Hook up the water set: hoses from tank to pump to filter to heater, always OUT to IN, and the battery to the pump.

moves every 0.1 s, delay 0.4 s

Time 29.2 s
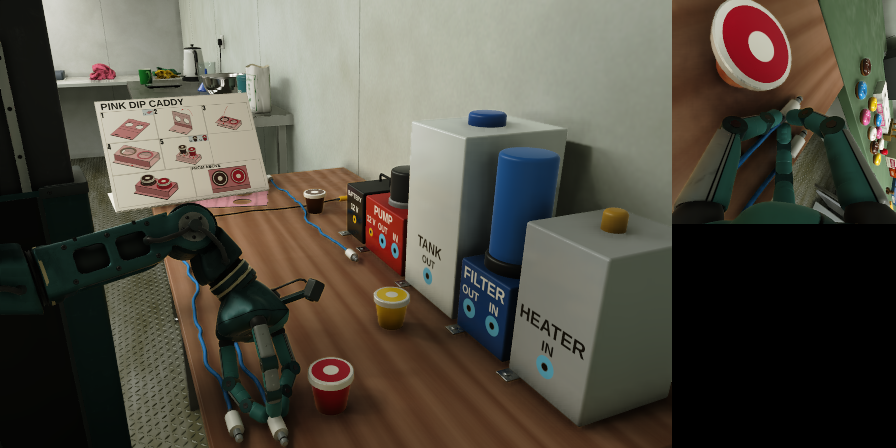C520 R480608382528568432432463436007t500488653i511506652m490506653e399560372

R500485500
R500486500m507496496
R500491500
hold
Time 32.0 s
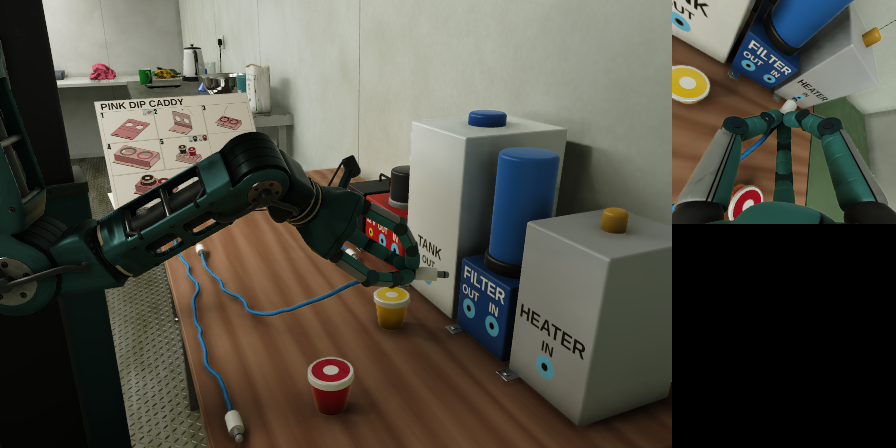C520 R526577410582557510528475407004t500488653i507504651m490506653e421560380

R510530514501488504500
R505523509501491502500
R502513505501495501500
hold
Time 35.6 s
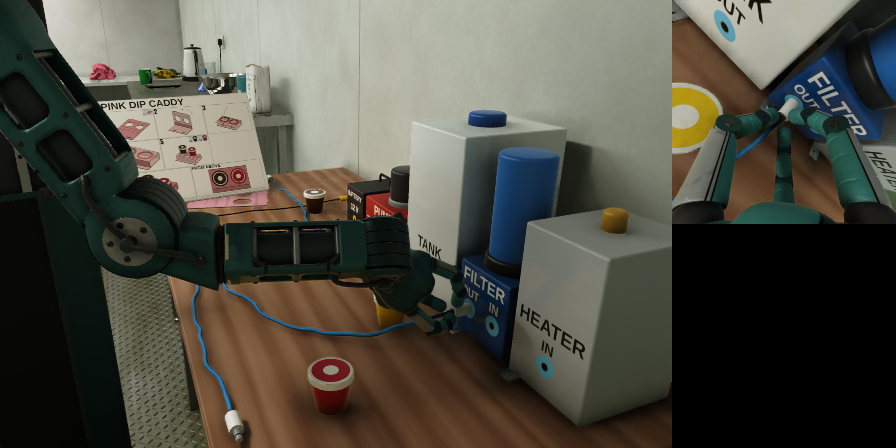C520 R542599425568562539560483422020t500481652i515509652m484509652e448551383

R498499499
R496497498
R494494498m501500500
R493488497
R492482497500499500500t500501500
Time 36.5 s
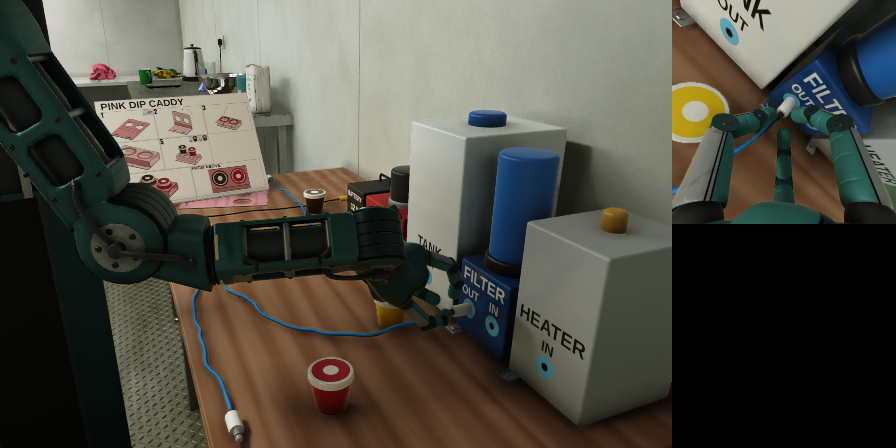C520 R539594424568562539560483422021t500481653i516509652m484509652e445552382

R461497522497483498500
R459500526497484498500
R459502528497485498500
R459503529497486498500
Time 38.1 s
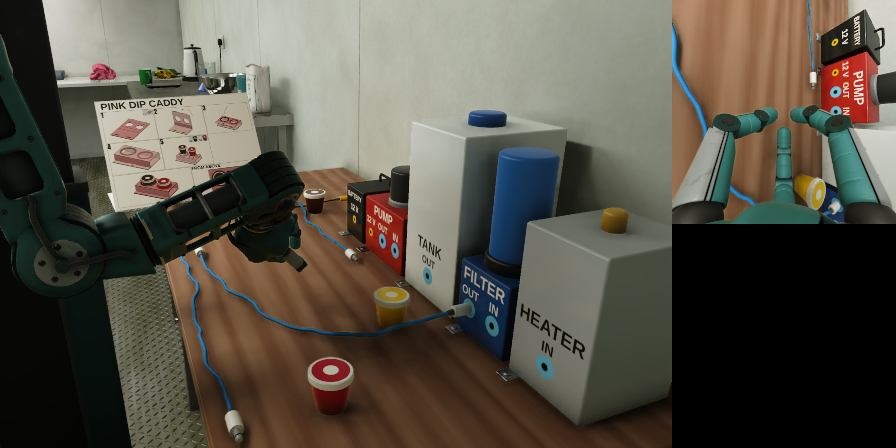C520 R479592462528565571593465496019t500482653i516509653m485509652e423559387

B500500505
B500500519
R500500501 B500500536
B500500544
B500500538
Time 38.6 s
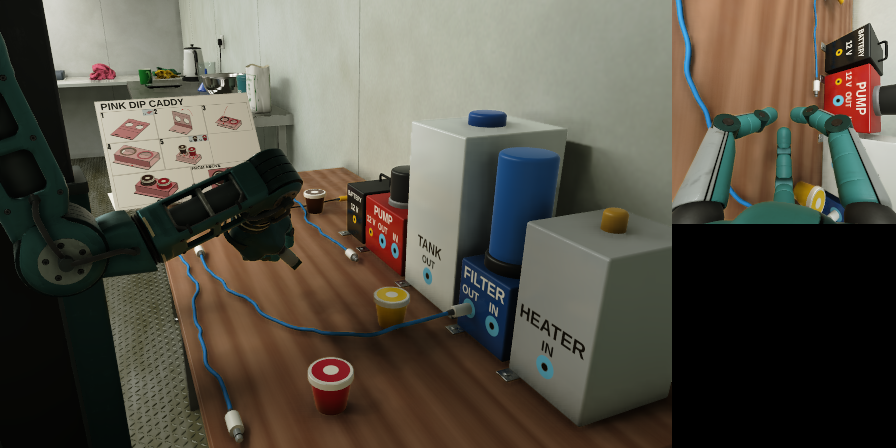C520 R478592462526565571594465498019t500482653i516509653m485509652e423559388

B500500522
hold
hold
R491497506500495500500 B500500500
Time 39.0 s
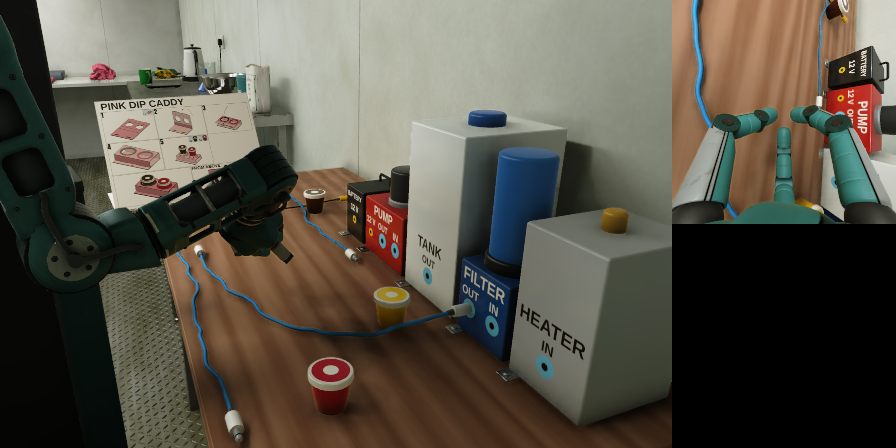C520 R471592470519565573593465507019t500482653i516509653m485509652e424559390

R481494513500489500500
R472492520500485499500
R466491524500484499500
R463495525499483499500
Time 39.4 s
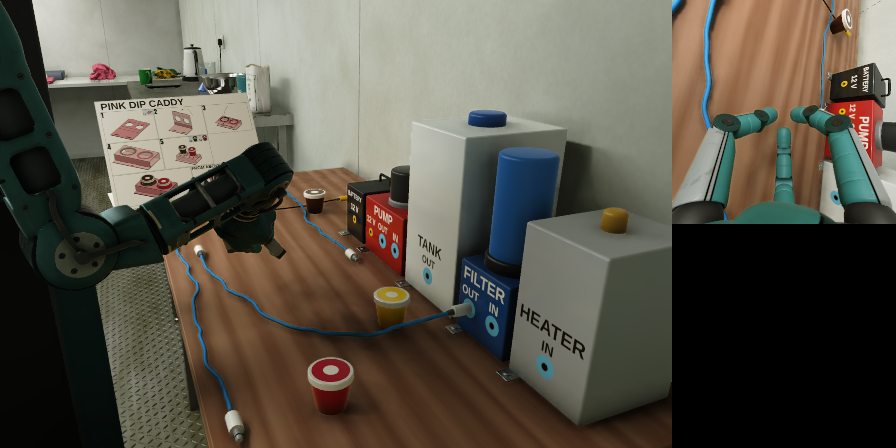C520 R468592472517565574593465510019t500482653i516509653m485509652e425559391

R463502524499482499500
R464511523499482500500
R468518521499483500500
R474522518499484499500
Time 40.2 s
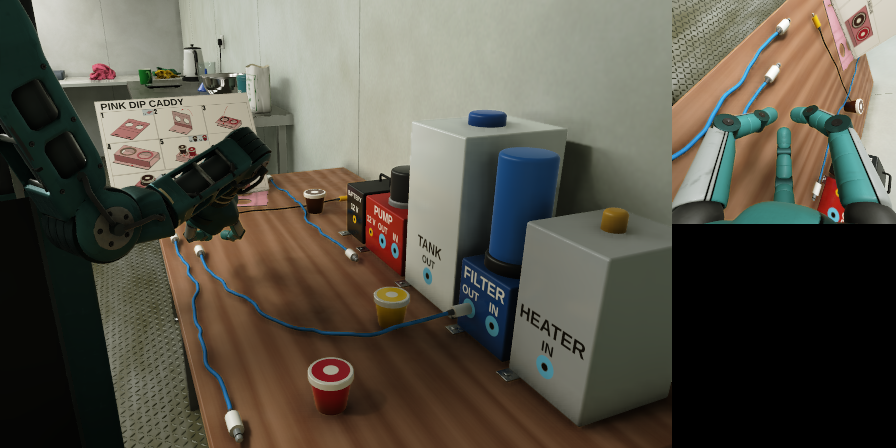C520 R440595491482567572577464553019t500482653i516509653m485509652e427555405

R499502501500498500500
hold
hold
R498503505
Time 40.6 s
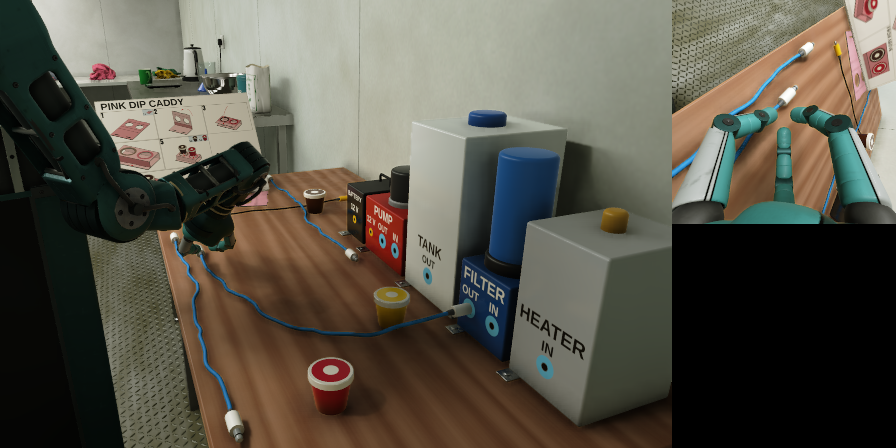C520 R435602495471568567566463565019t500482653i516509653m485509652e429552412

R495506511500501500500
R493508513
R494510512
R495511509
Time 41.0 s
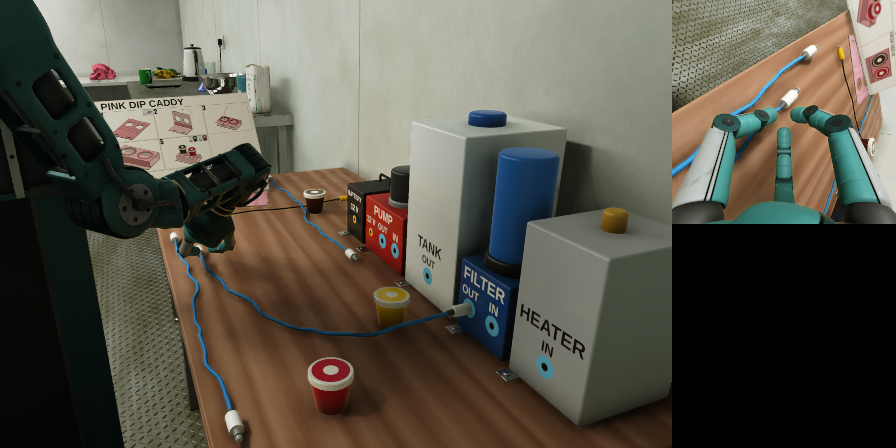C520 R434602496471568567566463566019t500482653i516509653m485509652e430552412

R496510506
R498507504
R499505503
hold
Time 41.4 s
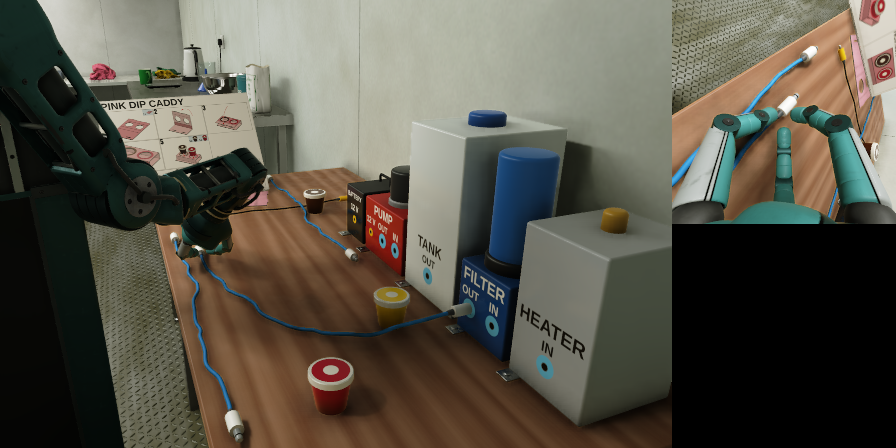C520 R432606501471568567566463565019t500482653i516509653m485509652e430550416

Rt500498501
Rt500501501i497498500m501499501
Rt500503501i495497500m503498501
R501502500t500503501
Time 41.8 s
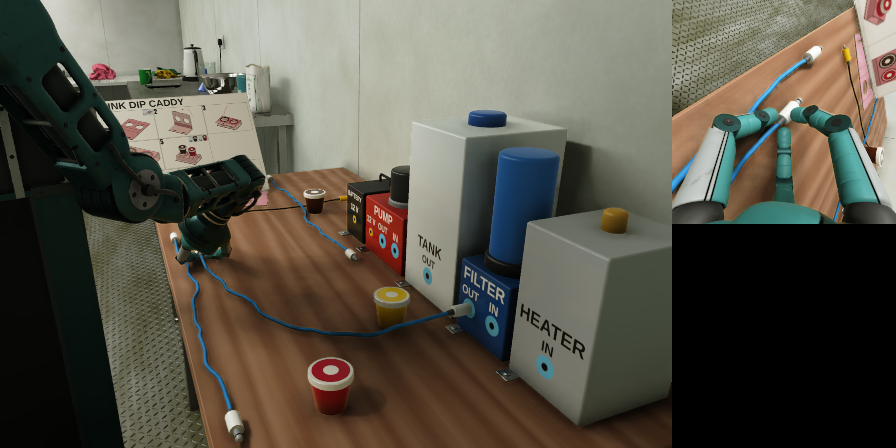C520 R431609503471568567566463565018t500484652i516509653m485509652e430549418

Rt500504500i495497499m504497500
Rt500505500i499499499m505497500
Rt500501500m505497500
Rt500503499i494497498m504498498
Rt500506497i489494496m508495495
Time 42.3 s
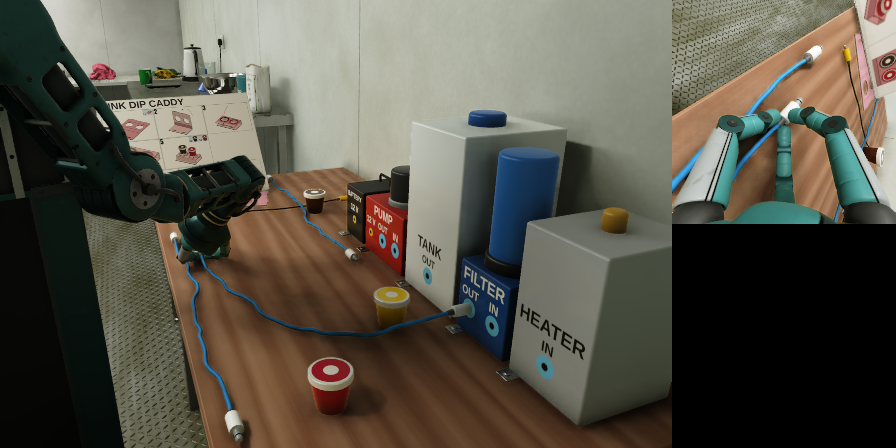C520 R431609503471568568566463565012t500487652i513507653m487507653e430549418

Rt500507497
Ri490494495
hold
R500503500
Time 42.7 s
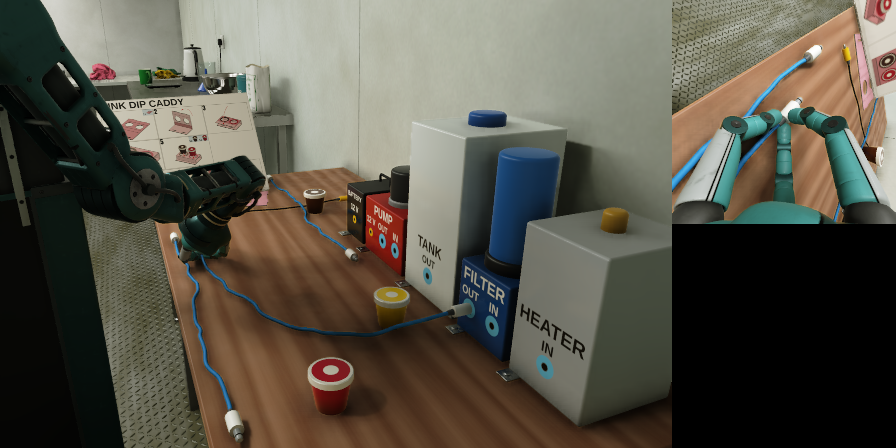C520 R431609503471568568566463565009t500488653i512507653m489506654e430549418

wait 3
R500500499
R500496499
R500491500
R499488500499500500500
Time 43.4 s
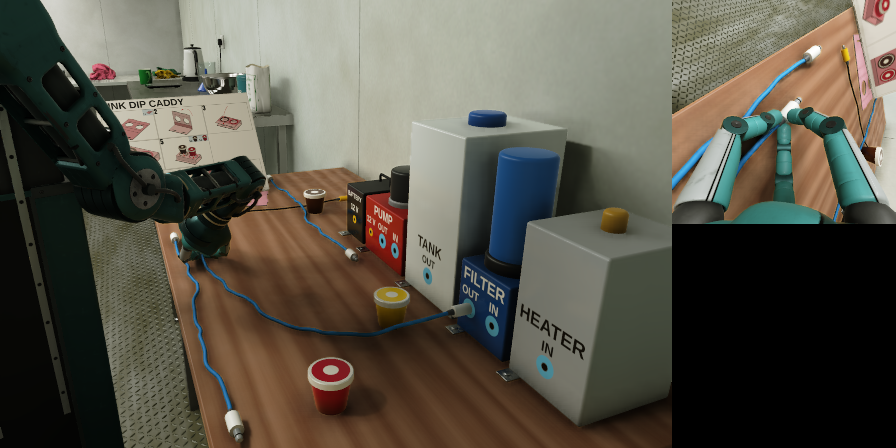C520 R431609503471567568566463565008t500489653i512507653m489506653e430549418

R499485500t500505498i496498498m506496497
R500486499
R500491499
hold
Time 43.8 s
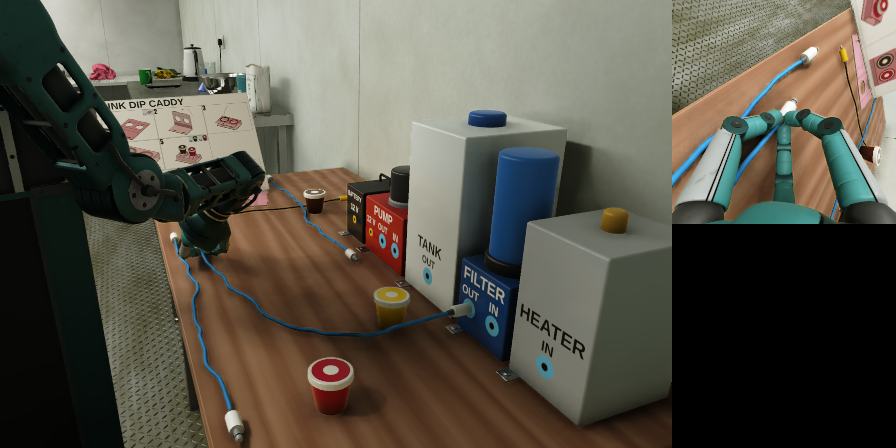C520 R431605503471568567566464565004t500489653i506503651m489506653e430549417

hold
hold
R511495494501507500500
R522490487502513501500
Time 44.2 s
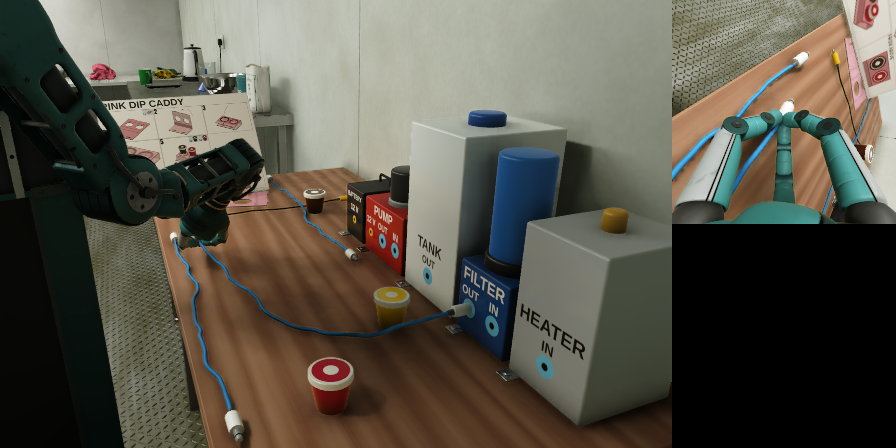C520 R431602502471568567566464566004t500489653i506503651m489506653e429550417

R529486480503516501500
R531484476503517501500
R533482473504518501500
R533482470505518500500t500506497i497498498m508495495
R533482467506517500500i496498498
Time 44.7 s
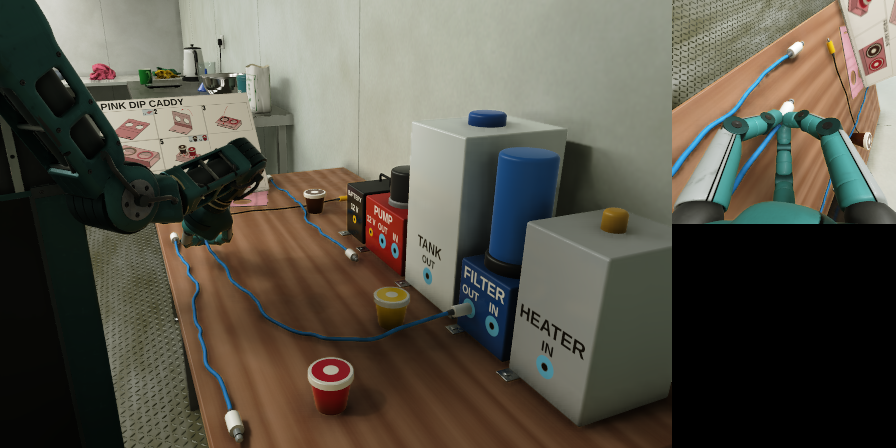C520 R437599499479567571574463556004t500489653i506503651m489506653e429553409

R533482466506517500500t500507497m509495495
R533482465506516499500
R532482464506515499500
R531482463506515499500
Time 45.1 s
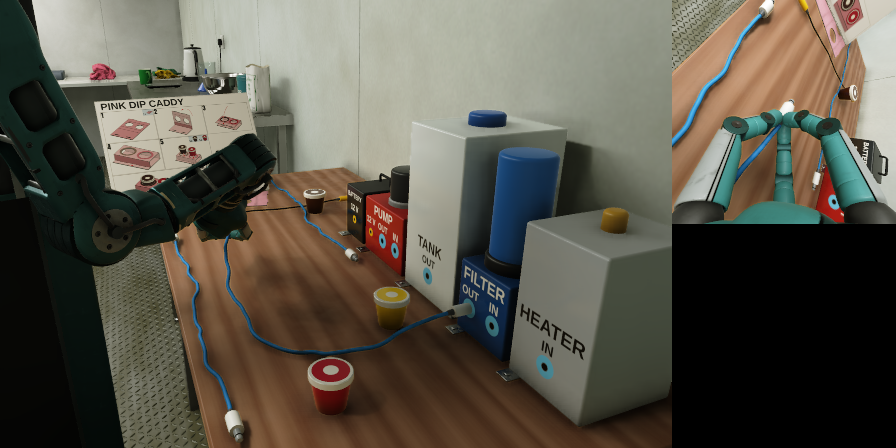C520 R452591487499562578586461532004t500489653i506503651m489506653e425558396

R530483463505515498500
R530484462505514498500
R531484461505514498500
R531485461504513498500
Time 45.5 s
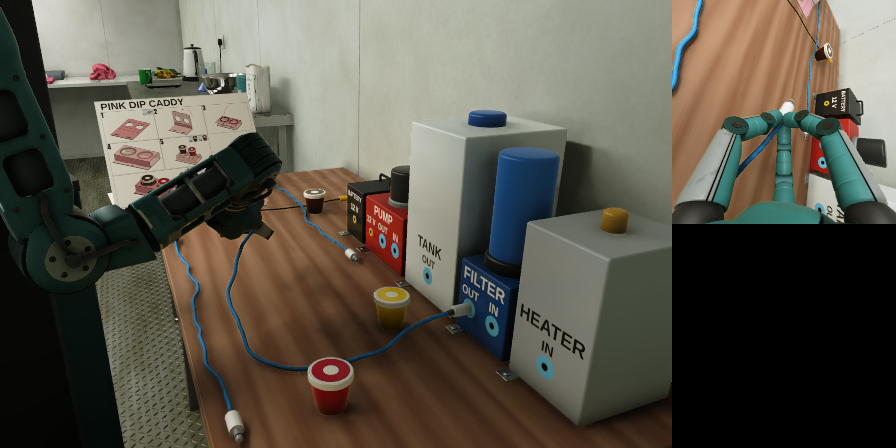C520 R467583471518555582591459508003t500489653i506503651m489506653e420560387

R530485462504513498500
R530486461504513498500
R530488460504512497500
R531489460503512497500
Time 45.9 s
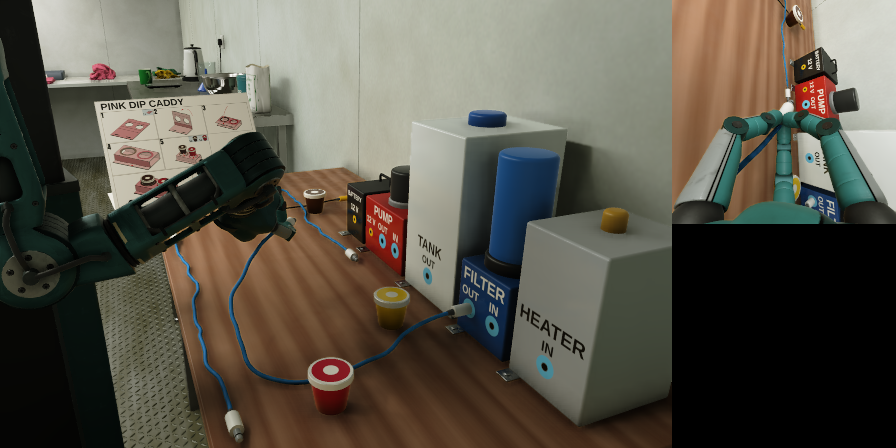C520 R480575454536548580589457486003t500489653i506503651m489506653e417560382

R531490461502512498500
R532491460502512498500t500505497m508496496
R532493460502512498500t500505498i498499499m507496497
R533496460502512498500
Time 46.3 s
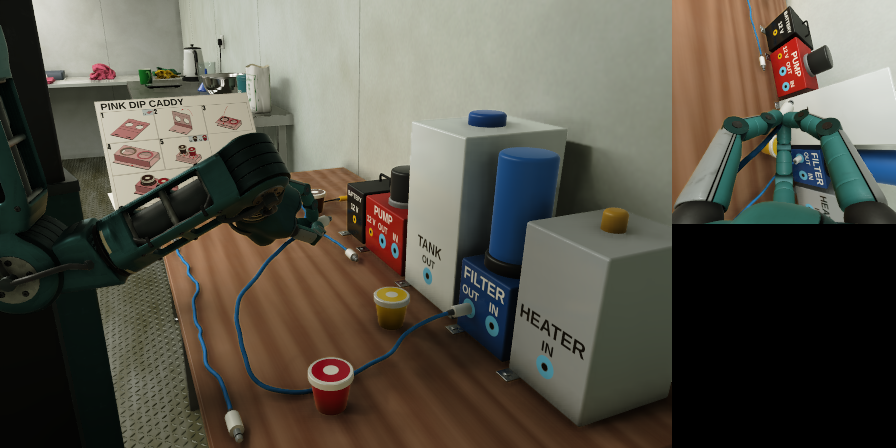C520 R494569437552542575583455467003t500489653i506503651m489506653e418560381

R533498460501512498500
R534502461500512499500
R534506462500511499500
R535510464499511500500
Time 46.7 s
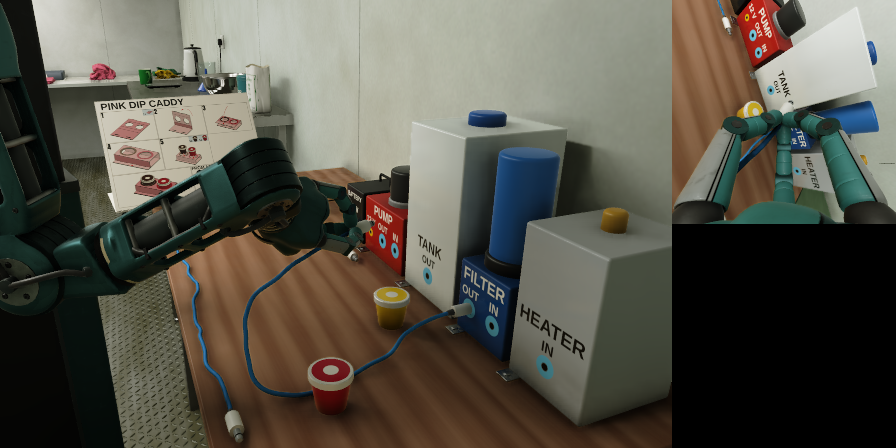C520 R508566419565538566575454452004t500489653i506503651m489506653e423560378

R535515466499512501500
R535522470498511502500
R534528474497510504500t500506497i497498499m508495496
R532533481497509505500t500507497i496498498m509495495
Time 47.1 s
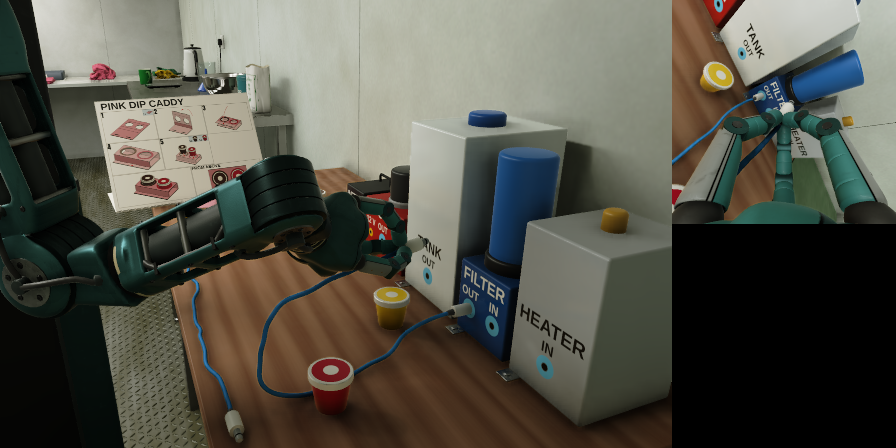C520 R523567402576536555565454440004t500489653i506503651m489506654e431558375

R530538486497509506500
R525539493497507506500i496498498
R520537498497506506500m510494495
R515530500497504504500
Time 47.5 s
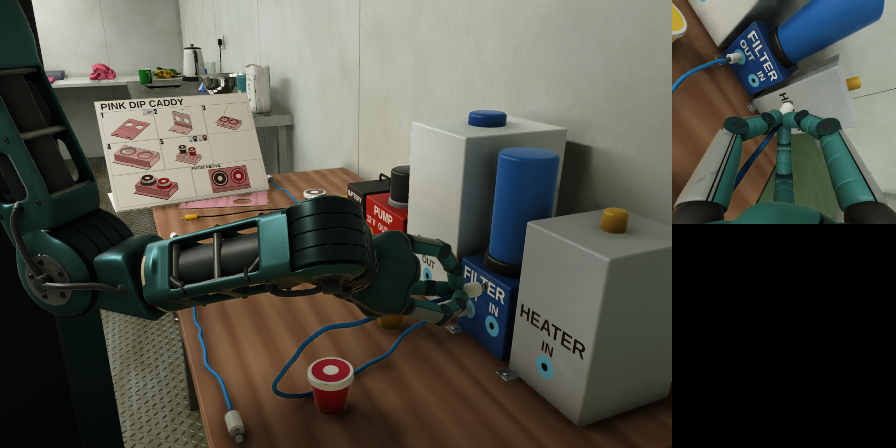C520 R538578389581541541557454432003t500489653i505503651m489506654e440555371

R510523501498503502500
R504512501
R500504501t500506497m509495495
Rt500505497i499499499m508496496
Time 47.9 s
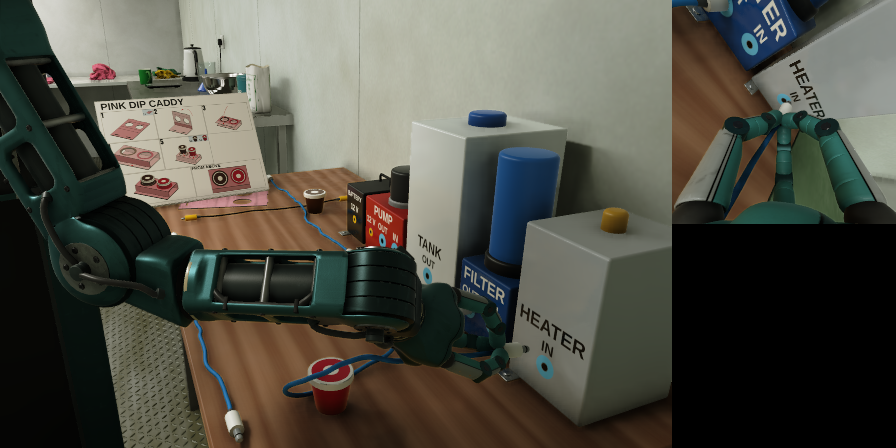C520 R549594386581549532554456428002t500489653i504502650m489506654e448551371

hold
R500499500
R502497501
R504495502t500505498i499499500m507496496
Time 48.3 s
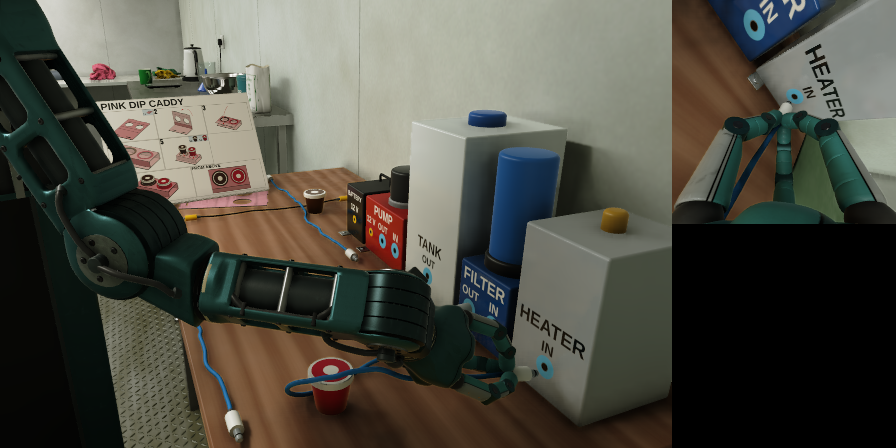C520 R550599386581550530553456428002t500489653i504502650m489506654e449551371

R504496502
R504498502
R505500502501499499500
R505502502501499498500
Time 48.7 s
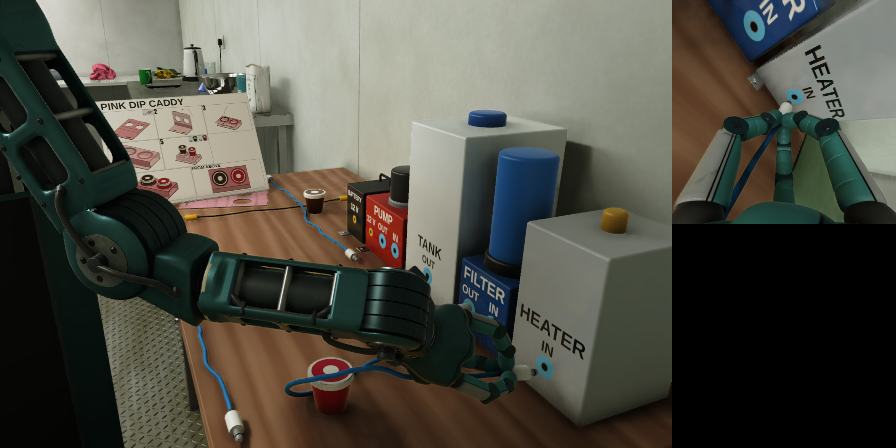C520 R551598387581550529553456428002t500489653i504503650m489506654e450550371

R505506500503498495500
R504509500504496493500
R506506500503497495500t500506497
R509502502i498499499m508495496
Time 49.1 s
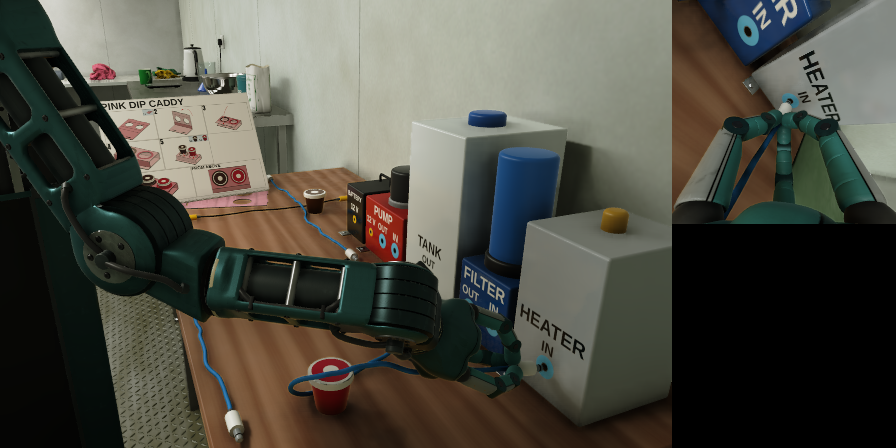C520 R553597388582549531553456428003t500489653i505503651m489506654e452549371

R511499505t500507497i498499499m509495495
R513498507i497498499m510494495
R514496507
R516494508m510494495
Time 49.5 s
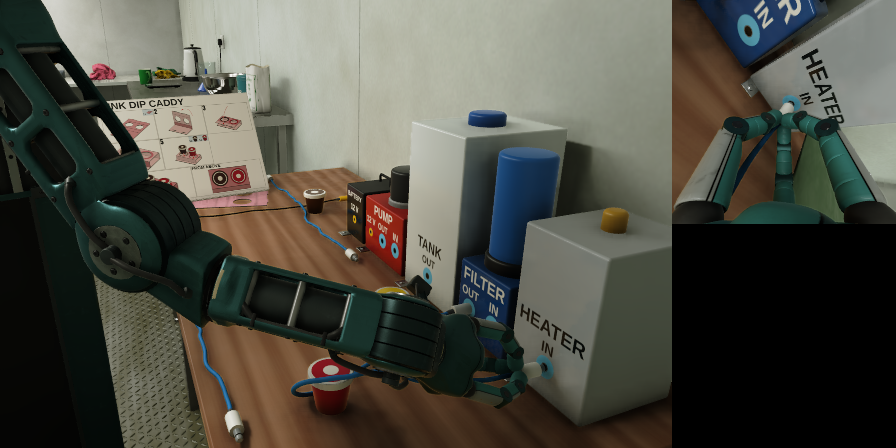C520 R554600387584542536553455428002t500489653i504502650m489506653e455547369

R513497508
R511497508
R504499504
R498502501
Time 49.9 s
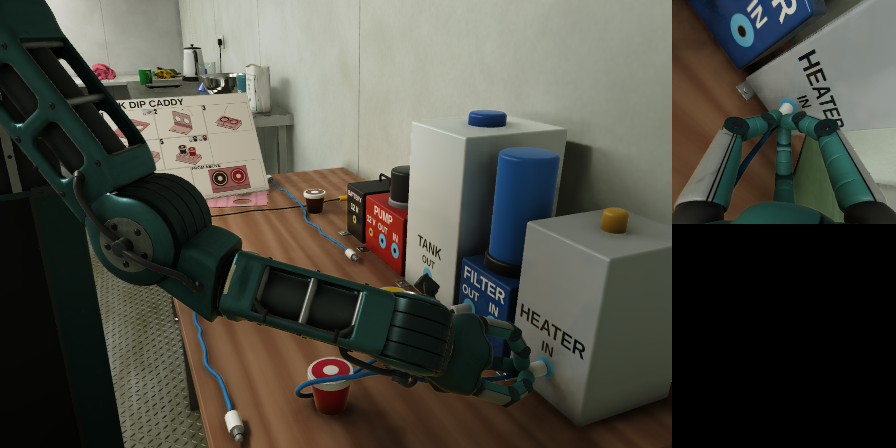C520 R557599388583543535553456428001t500490653i503502649m489507653e458545369

R496502501
R497501500
R498501500
hold
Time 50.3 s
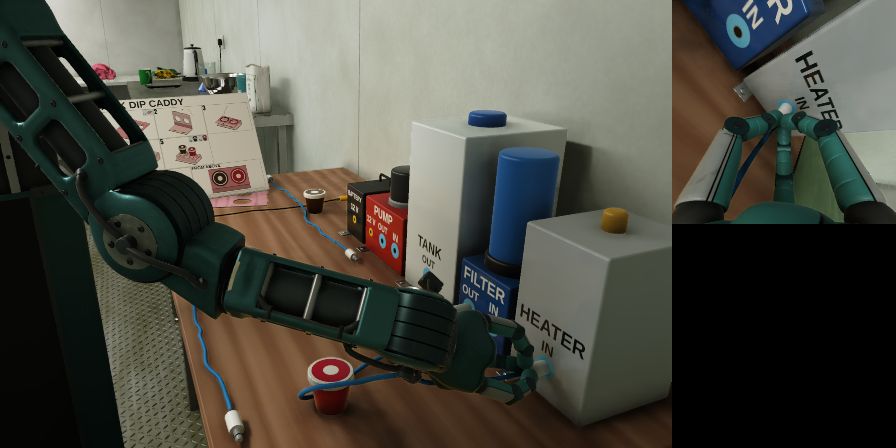C520 R557599388584542535553455428002t500490653i503502650m489507653e457546369

hold
Rt500503498i501500500m505497497
Rt500496499i508504501m499501499
R499501501t500492499i512507502m494503499
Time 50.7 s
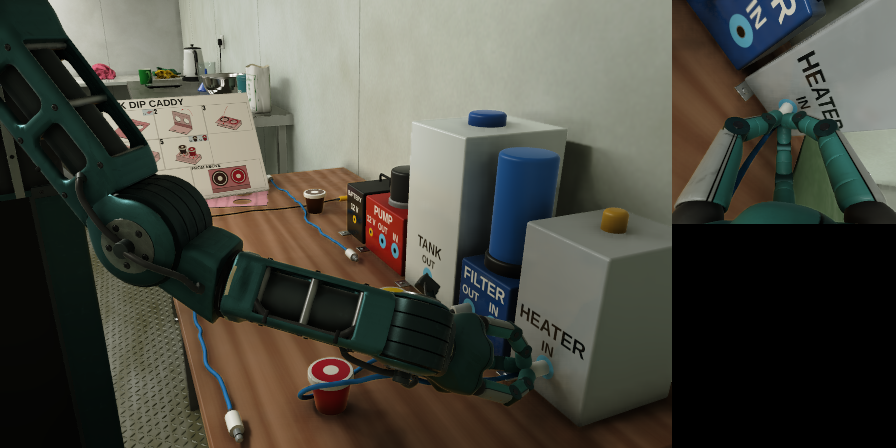C520 R557599388584542535553455428001t500490653i504502650m490506653e457546369

Rt500491500m493504500
Rt500494500m493504500
Rm497502500
hold
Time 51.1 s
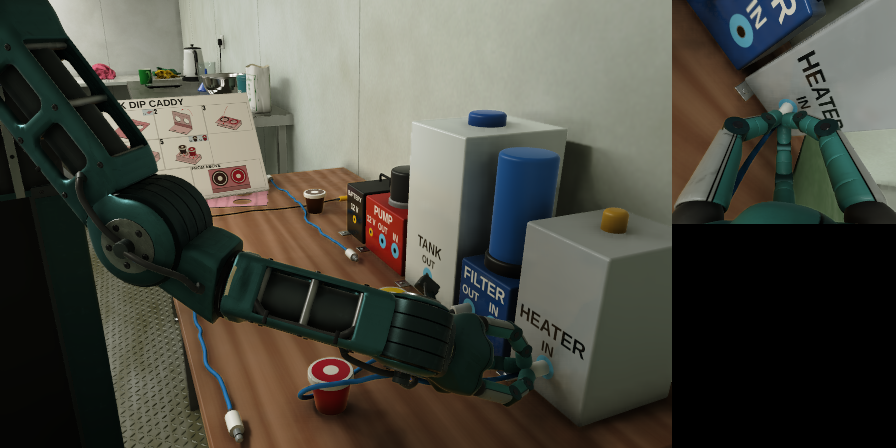C520 R557599388584542535553455428005t500488652i507504651m489506652e457546369

Rm501500500
R500499499
R498499499
R496497499
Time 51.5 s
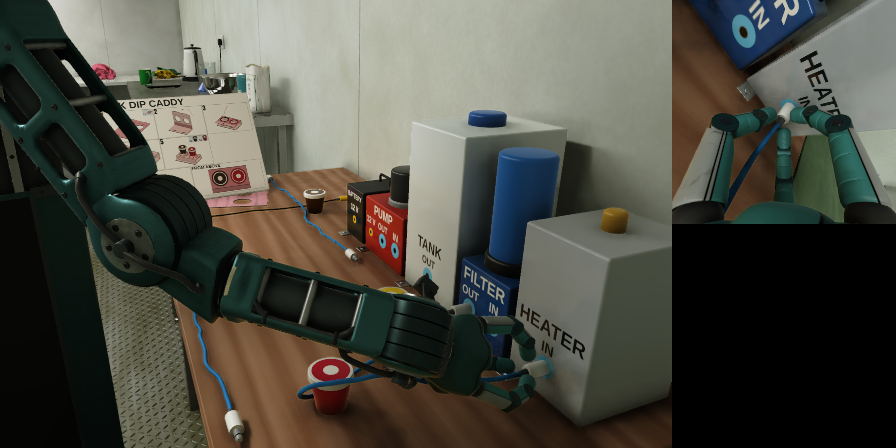C520 R556600388584542536553455428021t500481652i516509652m483510652e457546369

R494493498
R493487497
R493481497
R493471497
R493464498500501501500t500497500i504502500m497502500
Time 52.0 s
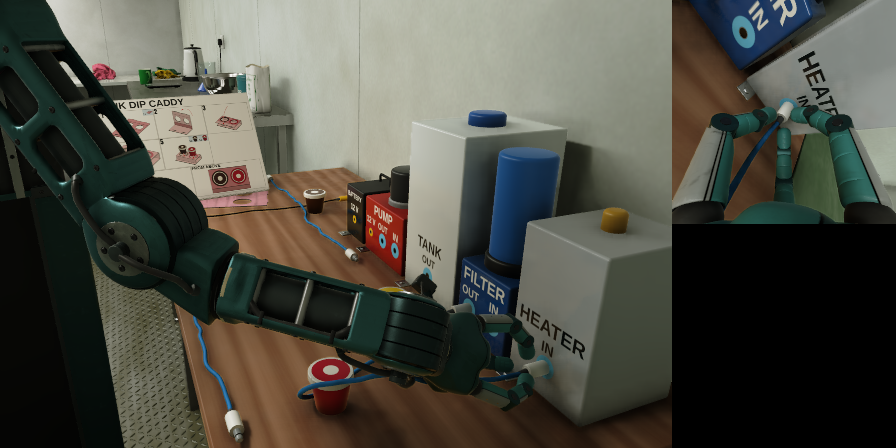C520 R555598388584542536553455428021t500481652i516509652m484509652e454548369

R489469503500506505500t500491500i508505500m492504500
R485478510500511508500t500486500i513507500m488507500
R481483520500514510500t500483500i515509500m485509500
R478486529500515511500t500483500i516509500m484509500
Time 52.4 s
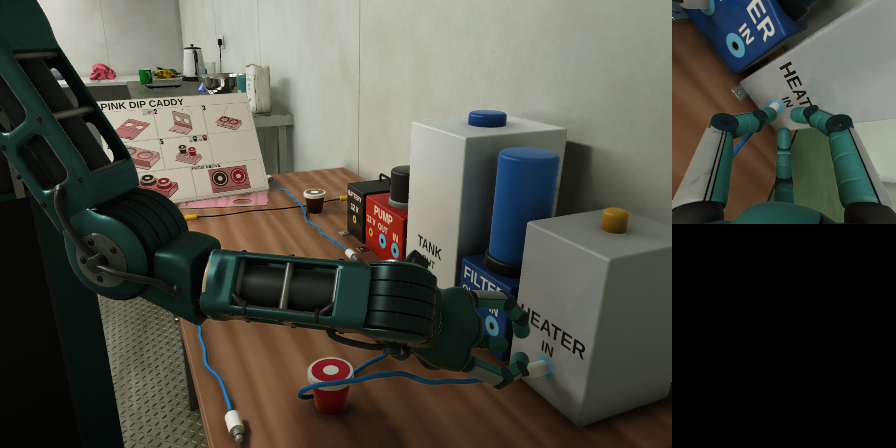C520 R552586387583543535553455428022t500480652i516509652m483510652e449551370

R476490537501515511500t500484500i515509500m485509500
R475495543501514510500t500490500
R475499546500514510500
R476503546500513510500
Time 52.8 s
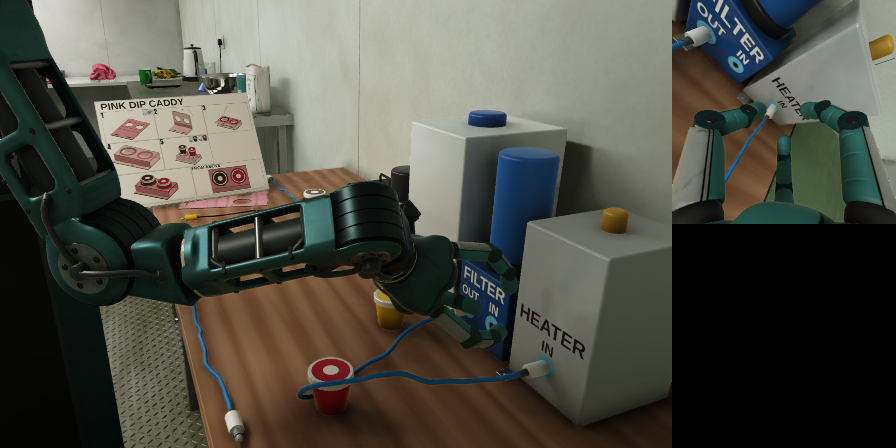C520 R544579394582555519544462419058t500462652i532518653m468518652e441555376

R478506546501513510500
R479511546501513511500
R480514544500514511500
R482517540500514511500
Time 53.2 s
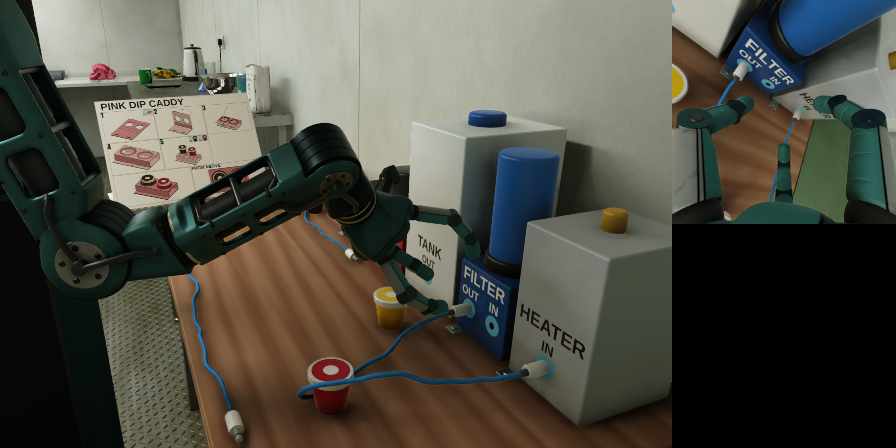C520 R533578413575566502531468411079t500452652i541524652m458524652e435557384

R486518532501513510500
R491517524501512509500
R495514514500510508500
R497511507500508507500
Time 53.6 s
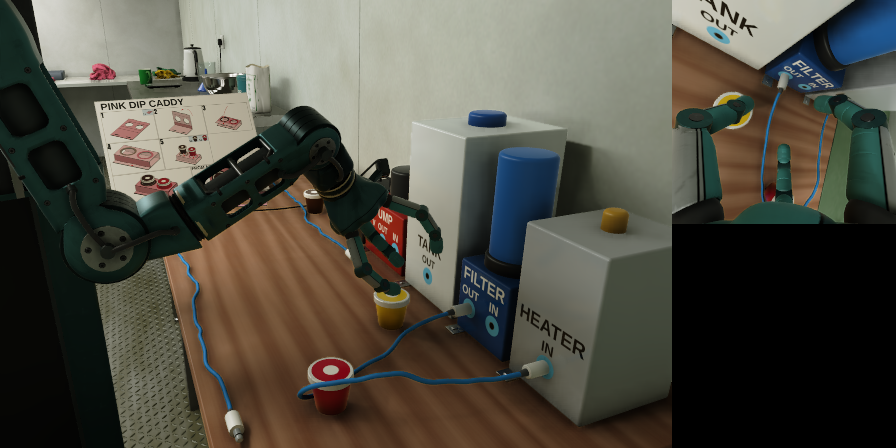C520 R524584431562577488517472406080t500452652i542524652m458524652e436556393

hold
hold
R500500500
hold
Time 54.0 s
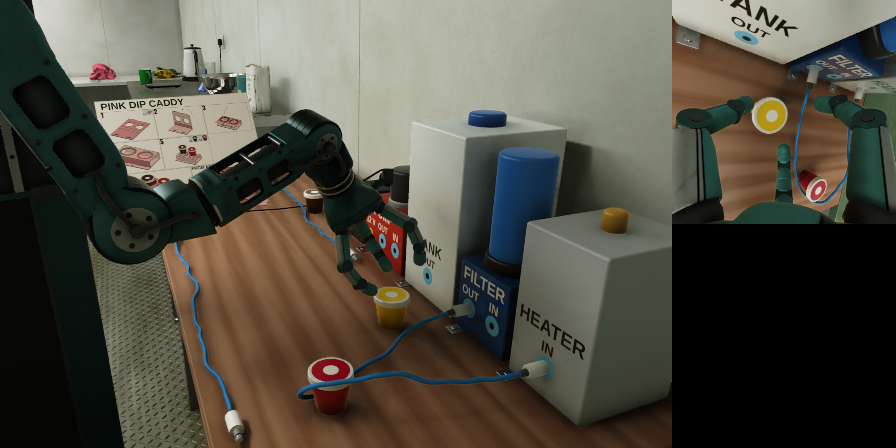C520 R521591438550584479505473404080t500452652i542524652m458524652e439553398

R500501500
R501508498
R502516497
R501522498
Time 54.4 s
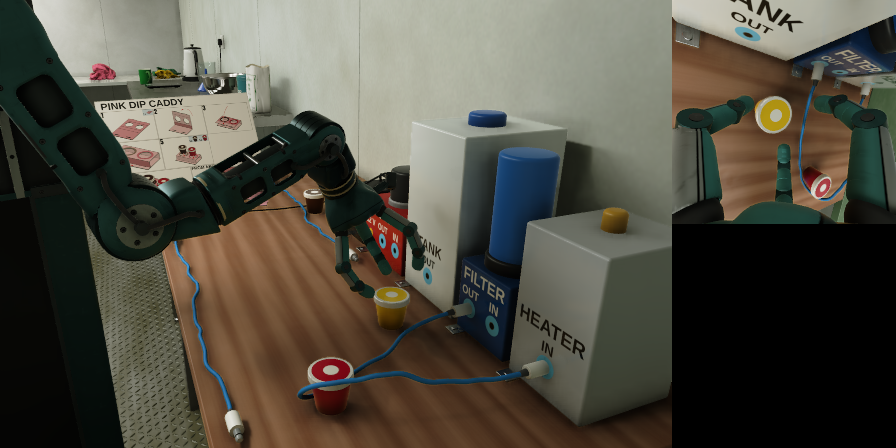C520 R521591438549585479505473404080t500452652i542524652m458524652e440553399

R500524499t500503500i498499500m502499500
R500522500i497498500m503498500
R500517500t500506499i492495499m508495499
R500511500t500504500i497498500m503498500
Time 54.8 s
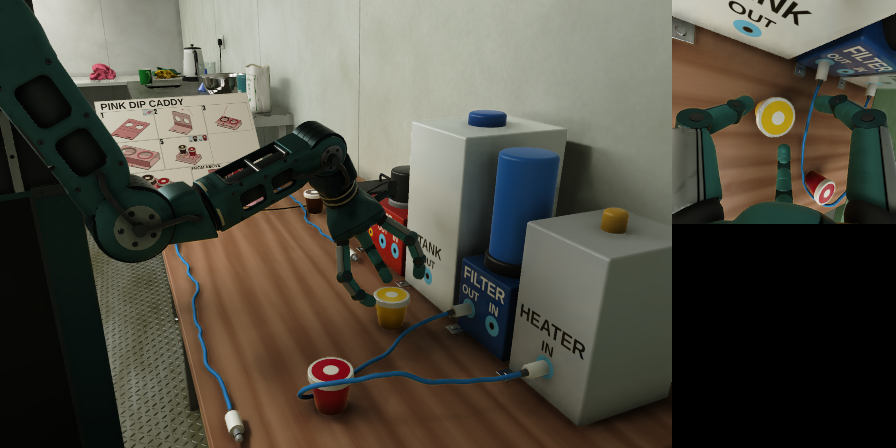C520 R522597438549585479505473404080t500452652i542524652m458524652e439554398

R500505500t500508500i494496500m506496500
Rt500511501i491495501m509495501
Rt500511500i490494500m510494500
Rt500511500i501501500m510494500
